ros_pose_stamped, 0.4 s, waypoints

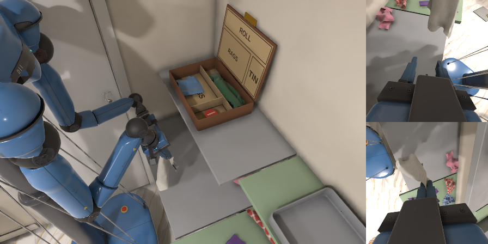R 403 -102 347, 37 0 -93, 93 0 37, 6. L 400 121 178, 17 -76 -63, -99 -13 -11, 50. Base. Camera 303 -669 1196, 20 63 -75, 93 -36 -5
right_pose: {position: {x: 0.4026, y: -0.1017, z: 0.3466}, orientation: {x: 0.694, y: 0.694, z: 0.136, w: 0.134}}
right_gripper: {position: 0.0058}
left_pose: {position: {x: 0.4001, y: 0.1214, z: 0.1781}, orientation: {x: 0.662, y: -0.614, z: 0.354, w: 0.243}}
left_gripper: {position: 0.0496}
base: {forward: 0.0000, left: 0.0000, turn_left: 0.000}

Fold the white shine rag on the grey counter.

right_pose: {position: {x: 0.4053, y: -0.1027, z: 0.3471}, orientation: {x: 0.639, y: 0.745, z: 0.124, w: 0.144}}
right_gripper: {position: 0.0000}
left_pose: {position: {x: 0.4011, y: 0.1183, z: 0.1757}, orientation: {x: 0.660, y: -0.611, z: 0.359, w: 0.249}}
base: {forward: -0.0001, left: 0.0000, turn_left: 0.000}
